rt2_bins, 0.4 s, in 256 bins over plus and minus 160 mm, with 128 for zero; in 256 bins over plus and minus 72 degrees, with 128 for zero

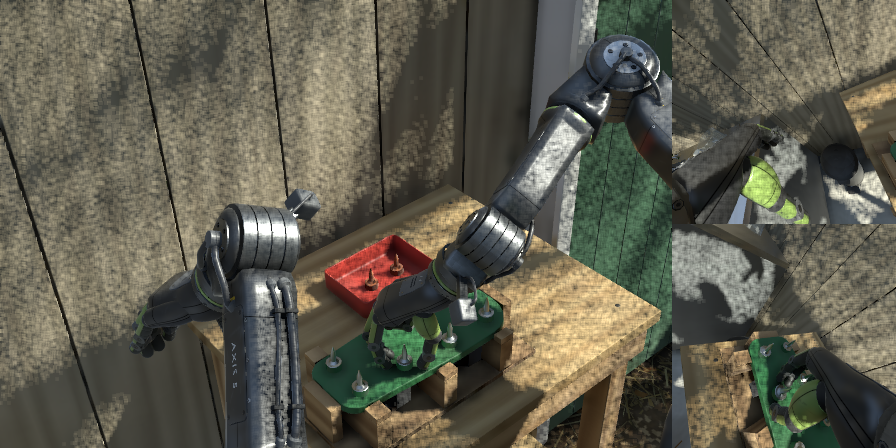R 442 -40 87, -1 -1 -100, 95 31 -1, 31, tips 15 24 124, 24 70 126, 6 70 125, -10 40 66, -21 39 60. L 549 204 258, 0 0 -100, -100 0 0, 96, tips 15 12 123, 21 -106 124, 4 -106 125, -13 -107 122, -28 -104 102. Base. Camera 32 691 918, 46 -67 -59, -85 -53 -6

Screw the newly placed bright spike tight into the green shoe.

0 129 128 129 128 128 127 192 128 130 128 128 126 128 128 127 128 128 128 128 128 128 128 128 128 128 128 128 128 0 128 128 128 128 128 128 128 128 128 128 128 128 128 128 128 128 128 128
